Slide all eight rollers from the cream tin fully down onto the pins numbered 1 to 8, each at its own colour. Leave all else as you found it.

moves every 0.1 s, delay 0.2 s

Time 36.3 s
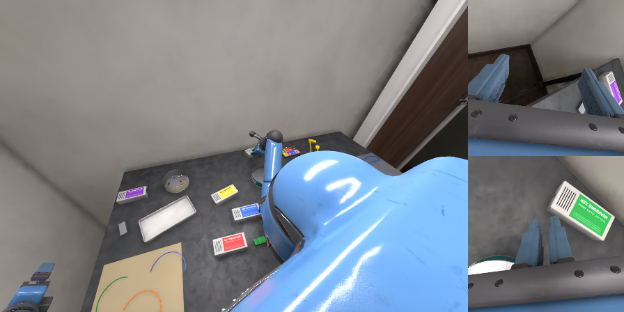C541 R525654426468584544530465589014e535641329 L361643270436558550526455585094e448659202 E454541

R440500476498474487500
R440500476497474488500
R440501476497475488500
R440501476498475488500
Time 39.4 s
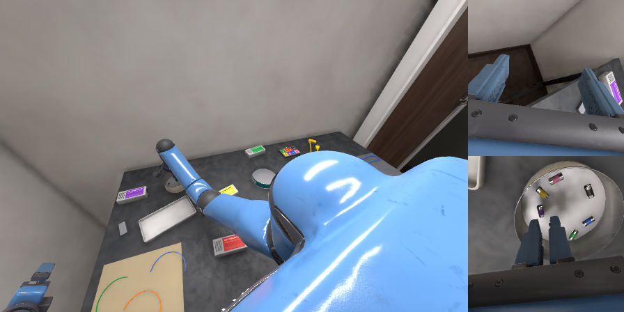C541 R430666383501600505407499537014e483628323 L361643270436558550526455585094e448659202 E454541

R500510499
R500506500
R500504500
R496502501
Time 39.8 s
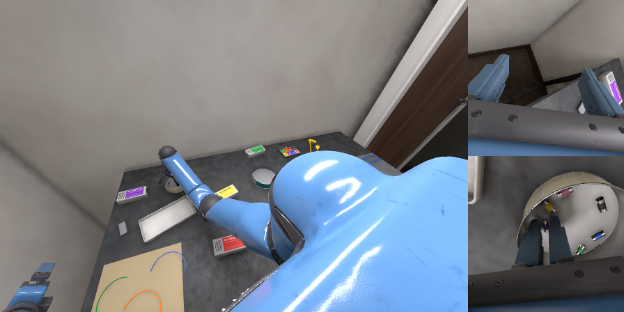C541 R430672381501600505407499537014e484630322 L361643270436558550526455585094e448659202 E454541

R493500503
R491499503
R492499503
hold
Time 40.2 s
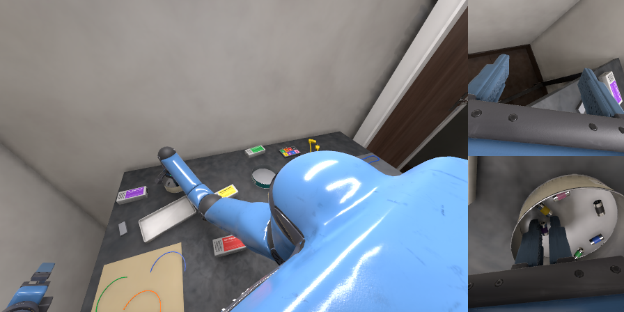C541 R428673382501600505407499537014e482628323 L361643270436558550526455585094e448659202 E454541

R500499500501500500500
R501499500505500498500
R501498501510500496500
R501497501516500494500
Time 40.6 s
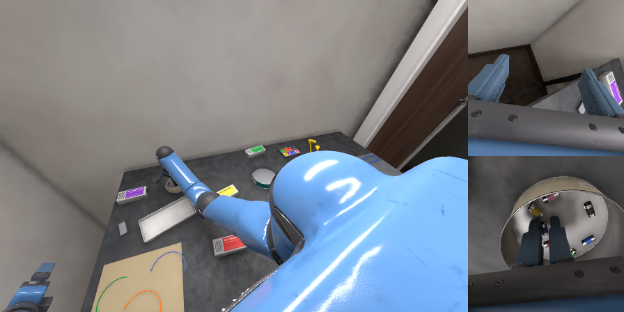C541 R426673383502600507407499537014e481627323 L361643270436558550526455585094e448659202 E454541

R501497500520500492500
R500497501521500491500
R500497501519500492500
R501499500513500495500
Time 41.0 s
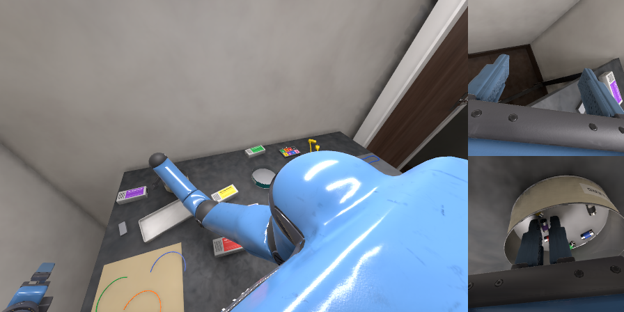C541 R427672383512594531407500536014e480633314 L361643270436558550526455585094e448659202 E454541

R501500500507500498500
R500501501503500499500
R500502500
hold
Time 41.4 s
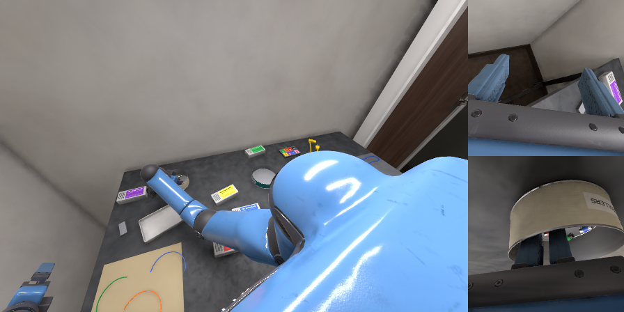C541 R427671383518587547407499536014e480635310 L361643270436558550526455585094e448659202 E454541

R500501500
R500501500
hold
R500501500500500500486
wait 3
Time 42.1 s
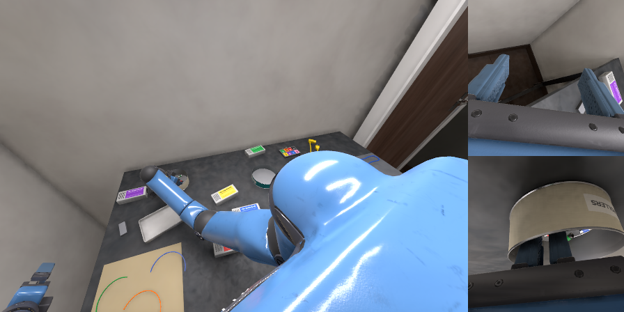C541 R427672384518586547407500536014e480635310 L361643270436558550526455585094e448659202 E454541

hold
hold
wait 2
R500493500498500501500
R500482500495501502500
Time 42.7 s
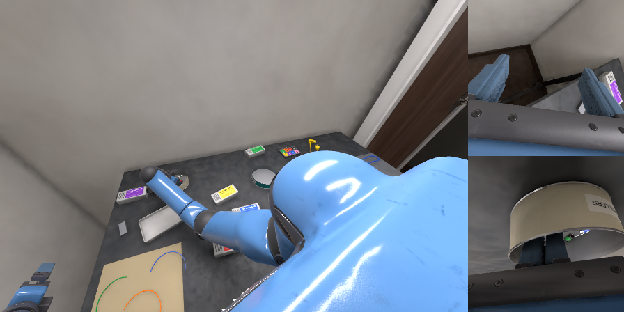C541 R427672384518586547407500536008e480635310 L361643270436558550526455585094e448659202 E454541

R502467503490502506500
R507459508486505509500
R520469524488510512500
R533485540492515514500
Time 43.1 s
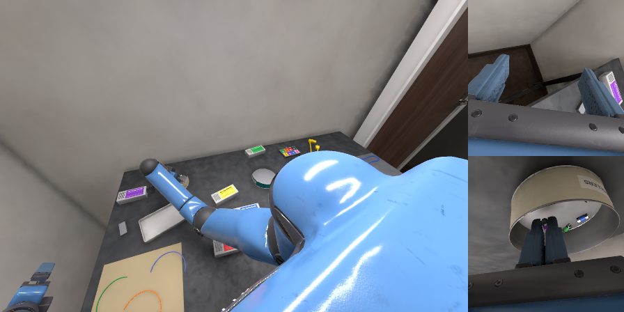C541 R428661384513592537408497539008e479630317 L361643270436558550526455585094e448659202 E454541

R539494547495517515500
R540495547496518515500
R542496545497518515500
R543496543498519515500
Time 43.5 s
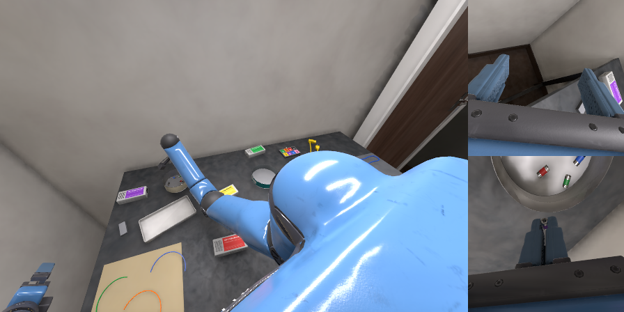C541 R442655401500597525421485559008e489627330 L361643270436558550526455585094e448659202 E454541

R547497538498519515500
R550499535498519515500
R552500534498520515500
R552499533498521515500
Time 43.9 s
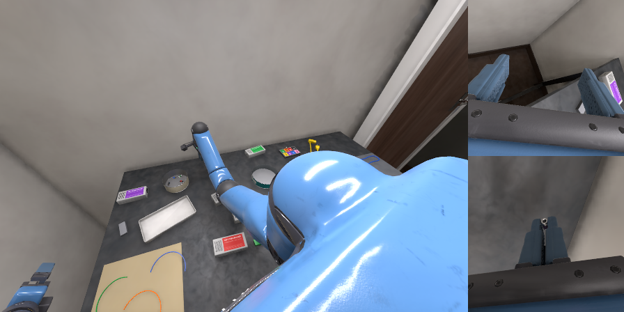C541 R462653420484596523447472580008e504626339 L361643270436558550526455585094e448659202 E454541

R553499532499521516500
R554499530499520515500
R557500525500520515500
R559501520501520515500
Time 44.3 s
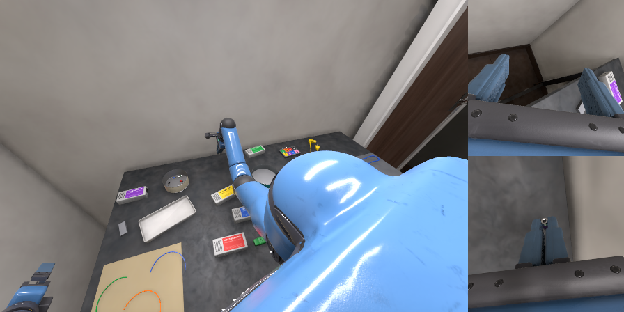C541 R485653434469591528482466592008e519625344 L361643270436558550526455585094e448659202 E454541

R559502517501520515500
R560501516501520514500
R560501516501520514500
R560502516501520515500
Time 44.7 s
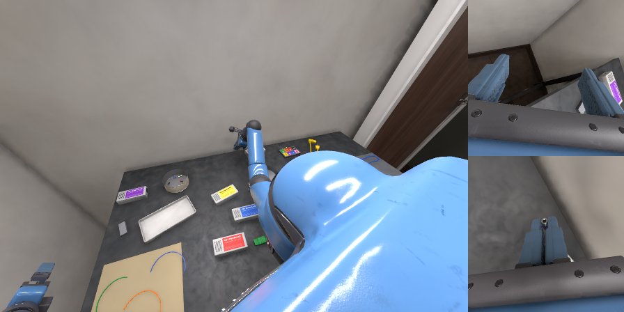C541 R511654443459583539519466592008e534627343 L361643270436558550526455585094e448659202 E454541

R560502512501520515500
R561502507502519514500
R562502502502518513500
R561502497502518513500
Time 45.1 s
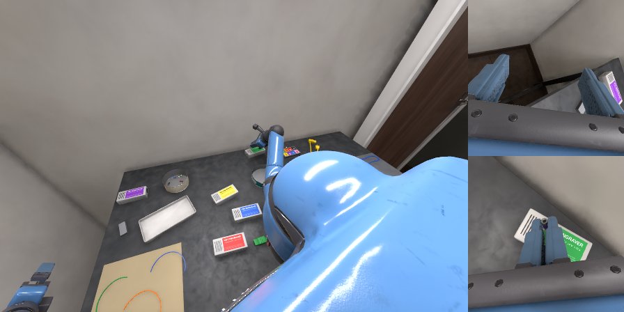C541 R538655449456572553553473580008e548627341 L361643270436558550526455585094e448659202 E454541

R561503495503518513500
R561504496503518512500
R561503497503518512500
R559503497503517512500
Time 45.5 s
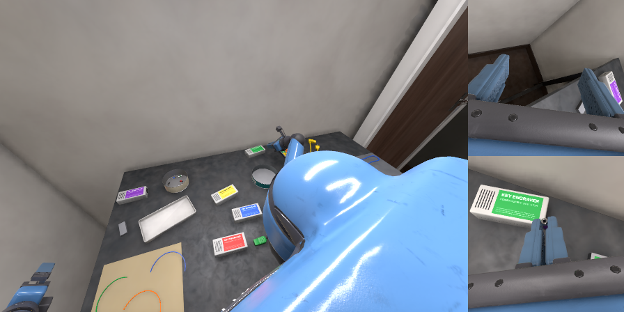C541 R566656448459561568577484561008e559629335 L361643270436558550526455585094e448659202 E454541

R552505498503515511500
R541508499502513509500
R525511501501508505500
R512511503501504502500
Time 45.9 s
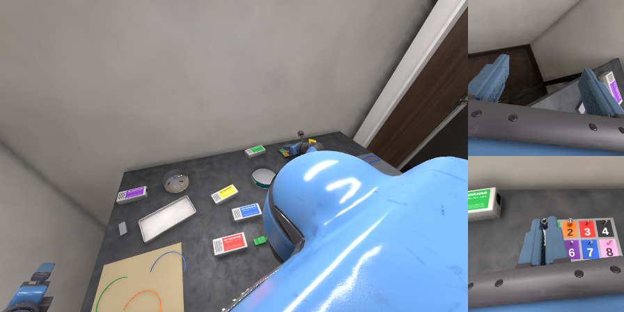C541 R590658447467551579591497540008e568627333 L361643270436558550526455585094e448659202 E454541

R504507502500502501500
R500504500
hold
hold
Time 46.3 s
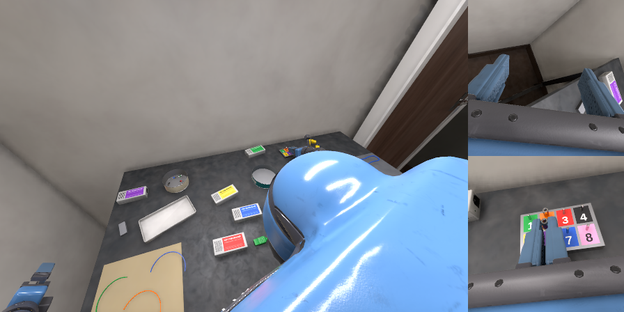C541 R595662448470550581594501535008e569625333 L361643270436558550526455585094e448659202 E454541

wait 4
R499499500
hold
hold
R500500500
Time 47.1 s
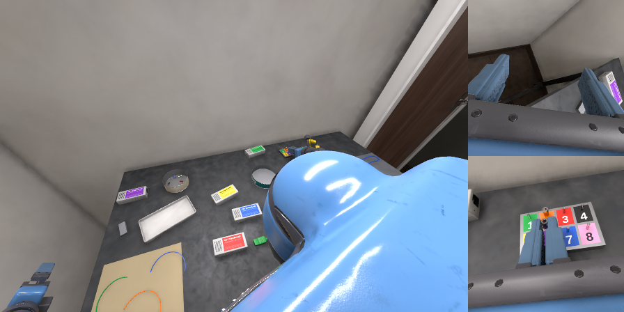C541 R595663448470550581594500535008e569625334 L361643270436558550526455585094e448659202 E454541

hold
R501501500
R501502500
R500503500499500499500
R500504500
R500504501
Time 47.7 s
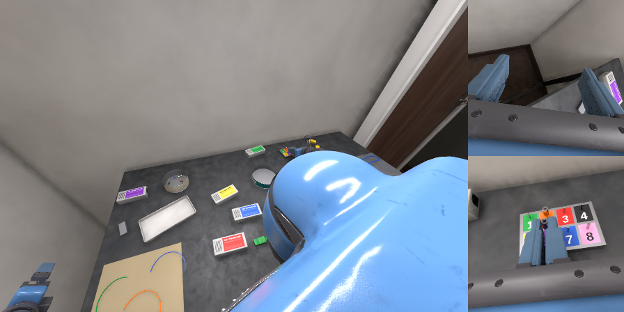C541 R595663448470550581594500535008e569625334 L361643270436558550526455585094e448659202 E454541

R500503500
R500503500
R500505500
R500505500
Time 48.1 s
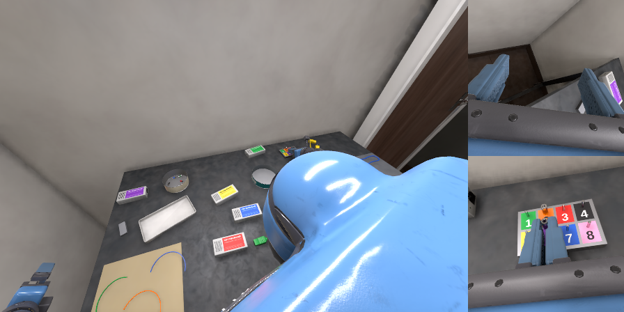C541 R595665448470551581594500535008e569624334 L361643270436558550526455585094e448659202 E454541

R500505500
hold
hold
hold
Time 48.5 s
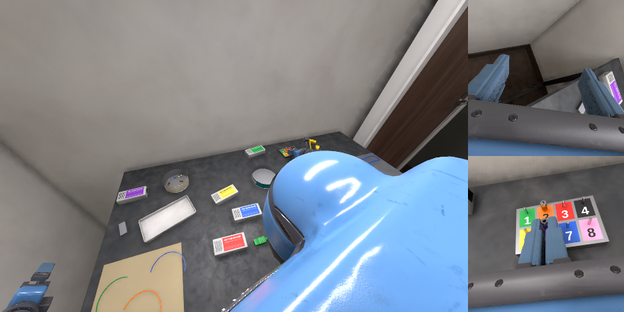C541 R595667448470551581594500535008e570624334 L361643270436558550526455585094e448659202 E454541

R500500500500500500510
R500500500500500500506
hold
hold
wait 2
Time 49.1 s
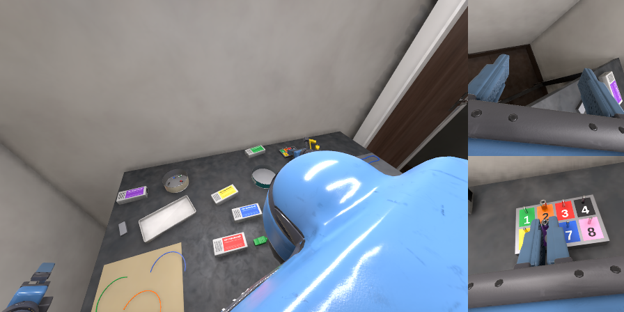C541 R595667448470551581594500535014e570624335 L361643270436558550526455585094e448659202 E454541

R500495499
R499486499
R493479496501495496500
R480475490503487490500
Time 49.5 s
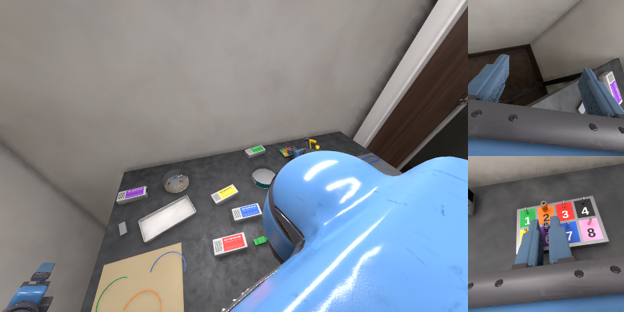C541 R595664448470551581594500535014e569625334 L361643270436558550526455585094e448659202 E454541

R469479486504480485500
R462488485504476481500
R458495485504473479500
R456497485504472479500
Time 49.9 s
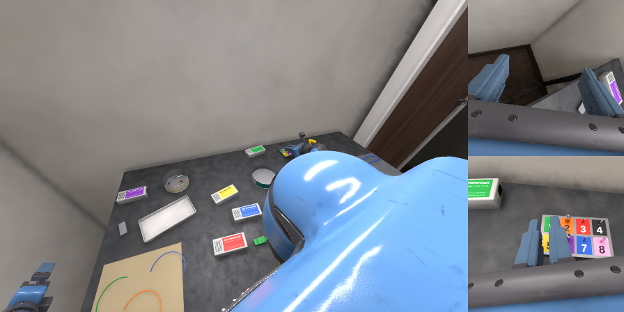C541 R583656443461554574579479558014e565630331 L361643270436558550526455585094e448659202 E454541

R457496486505473479500
R456497486505473479500
R455496486505472480500
R454497486506471482500
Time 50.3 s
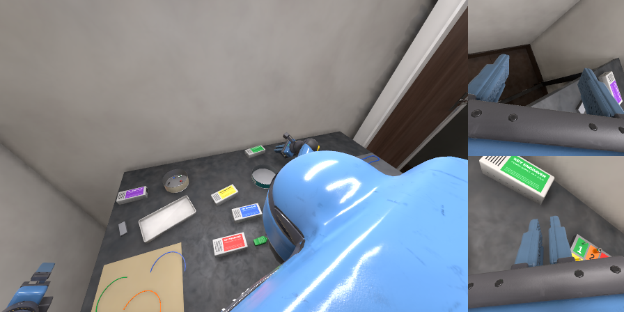C541 R563654436452564560539454580014e557634331 L361643270436558550526455585094e448659202 E454541

R454498486507471483500
R454497486508470484500
R453497486508470484500
R452498486507471484500
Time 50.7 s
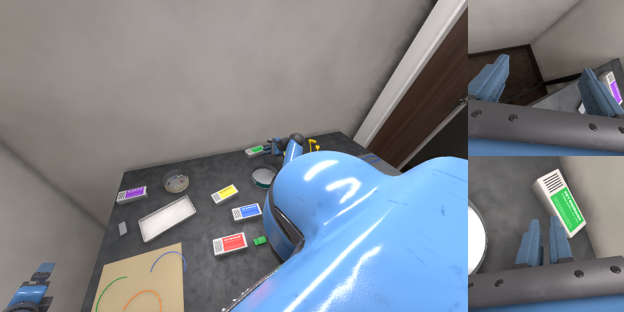C541 R543653430448572545488441580014e550636332 L361643270436558550526455585094e448659202 E454541

R452498486507471485500
R452498485508470485500
R452498485508470485500
R451499484507470487500
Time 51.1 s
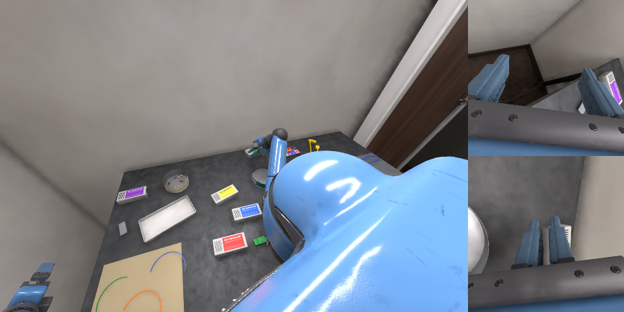C541 R522652424449581531441442556014e540637333 L361643270436558550526455585094e448659202 E454541

R450499484507470488500
R449500484508469488500
R449500483508469489500
R450501482507469489500
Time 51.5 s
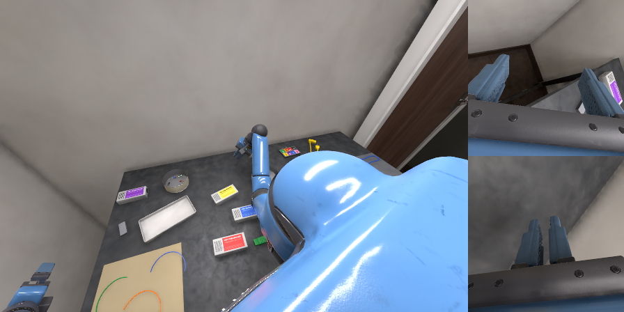C541 R499652417455587518413452514014e528636334 L361643270436558550526455585094e448659202 E454541

R449501482507469489500
R449501482507469489500
R449502481507469490500
R449502480507468491500
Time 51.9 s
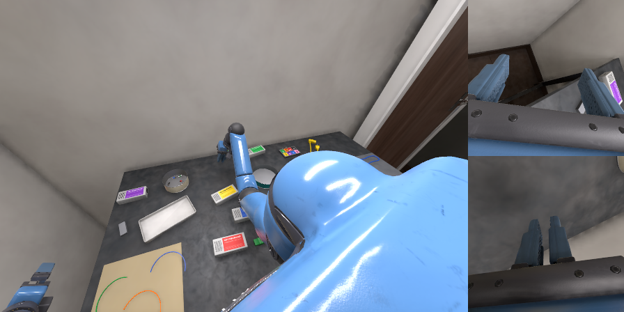C541 R477653409464593509411469466014e515635334 L361643270436558550526455585094e448659202 E454541

R448503479506468491500
R448504479505468491500
R449505479505468491500
R450504479506468492500
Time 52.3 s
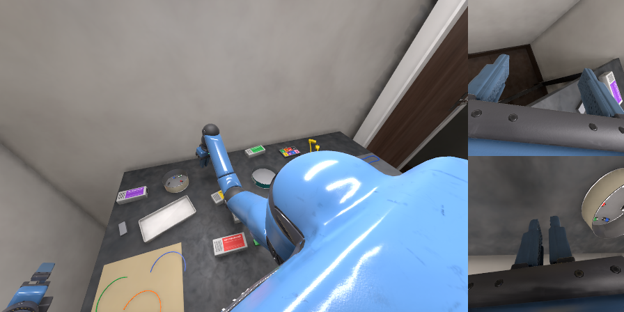C541 R453655400475597502436485425014e501631333 L361643270436558550526455585094e448659202 E454541

R453504479505470493500
R460503482504474493500
R471502487503481495500
R481501491502488497500
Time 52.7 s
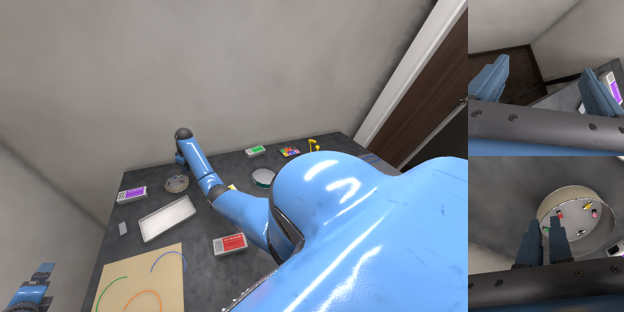C541 R433657391487599501474497403014e487625331 L361643270436558550526455585094e448659202 E454541

R490500496502493499500
R497500499
R500500499500500500500
hold
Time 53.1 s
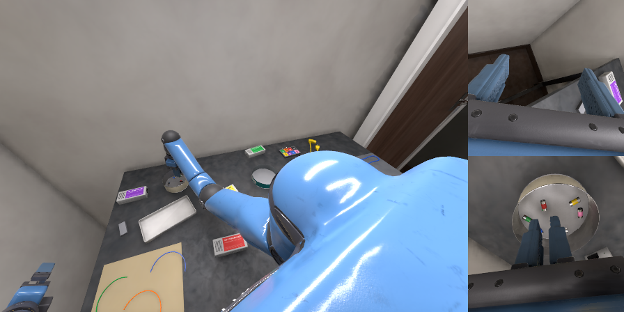C541 R428657389490599502487501401014e483623329 L361643270436558550526455585094e448659202 E454541

hold
R501506501500501500500
R501513501500502500500
R502519501500504500500
R502522501500505500500
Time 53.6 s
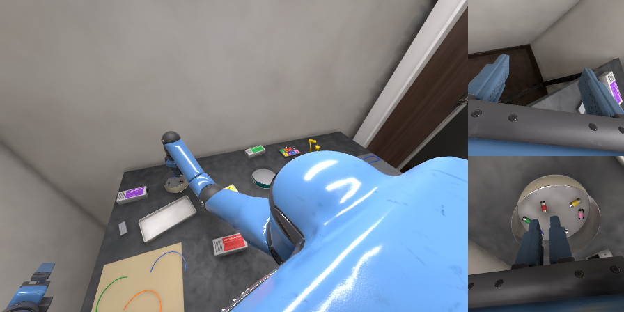C541 R428660389490599502485500401014e484624329 L361643270436558550526455585094e448659202 E454541

R502521500500504500500
R501517500
R501513500
R500509500
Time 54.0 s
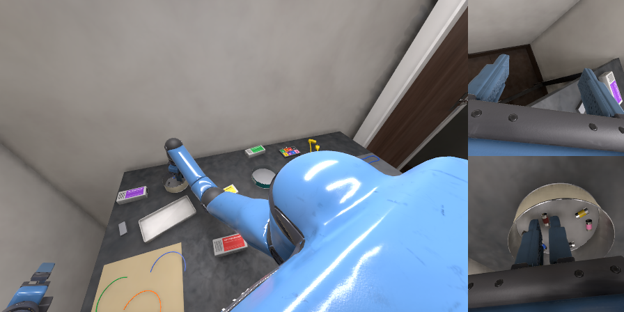C541 R428669389490599502480500402014e485626328 L361643270436558550526455585094e448659202 E454541

R500506500
R500504499
R499502496
R498500492
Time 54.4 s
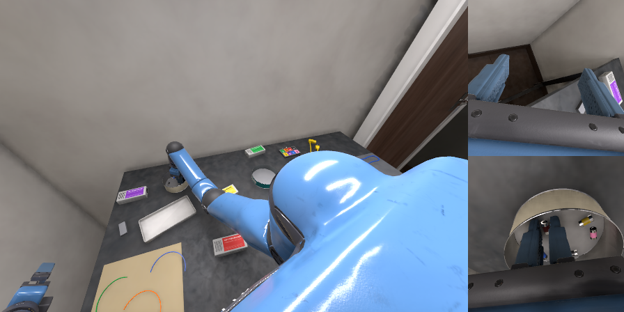C541 R429672389490599502480500402014e485627327 L361643270436558550526455585094e448659202 E454541

R498499490
R499499491
hold
R500500500500501501500
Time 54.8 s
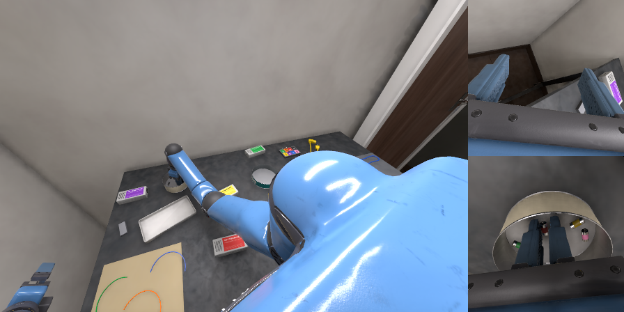C541 R428672385490599502480500402014e486629325 L361643270436558550526455585094e448659202 E454541

R500499502501501505500
R499499501502500510500
R499498500503499515500
R499497500504500519500
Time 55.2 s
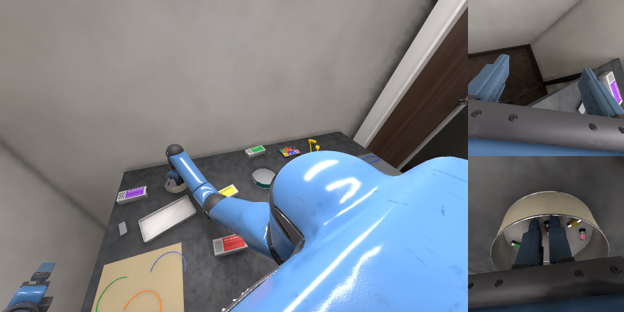C541 R428672385482598504479500402014e489632323 L361643270436558550526455585094e448659202 E454541

R500497501504500520500
R499498500503500518500
R499499500502500512500
R499500500501500506500
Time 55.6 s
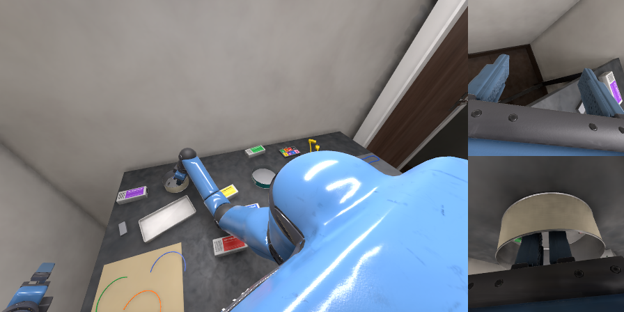C541 R427671385456589509479500402014e498641318 L361643270436558550526455585094e448659202 E454541

R500501500
R500502500
hold
hold
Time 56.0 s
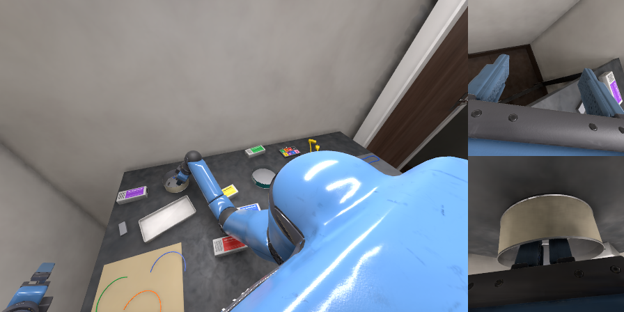C541 R427672386451586510479500402014e500643317 L361643270436558550526455585094e448659202 E454541

hold
hold
R500501500500500500486
hold
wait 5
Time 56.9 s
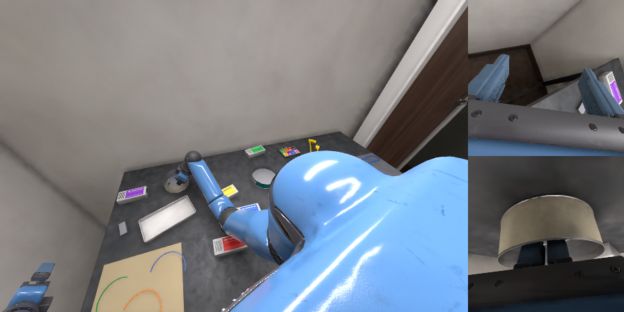C541 R427672386451586510479500402008e500643317 L361643270436558550526455585094e448659202 E454541

hold
R500492500500500498500
R501481500499501495500
R507466504497504491500
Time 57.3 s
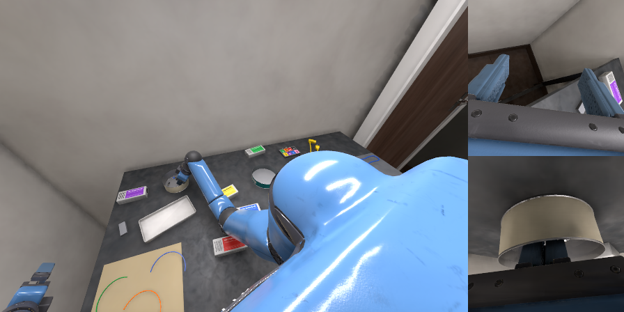C541 R427671386451587510479500402008e500642317 L361643270436558550526455585094e448659202 E454541

R516458508494509489500
R531467515492519496500
R545482522491528504500
R552491525491532508500
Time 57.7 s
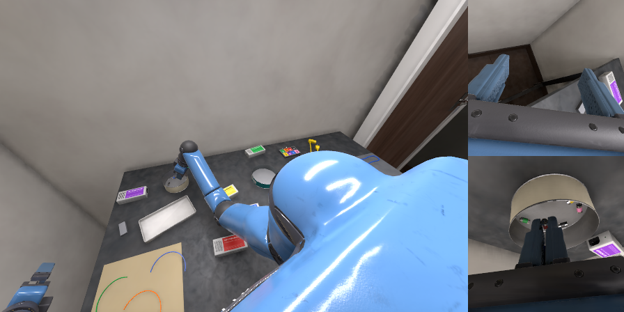C541 R432656388463592509469497405008e497636324 L361643270436558550526455585094e448659202 E454541

R552493525491532509500
R552494524491531509500
R552493524491531510500
R552494523491531510500
